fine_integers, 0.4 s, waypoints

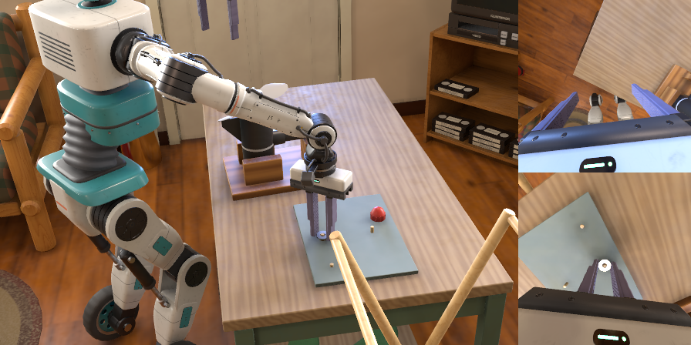R 153 -689 30, 0 0 -100, -29 96 0, 29. L 441 -11 280, 0 0 -100, 0 -100 0, 128. Base. Camera -701 -1515 924, 54 66 -52, 74 -67 -8
15289,-68862,2983,-4590,31065,66,2864,44059,-1074,27971,31407,38,8,12800,0,0,0

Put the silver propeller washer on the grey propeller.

17980,-60105,13713,-6855,30662,16,2262,44060,-1072,27971,31407,38,8,12800,-12,2,0
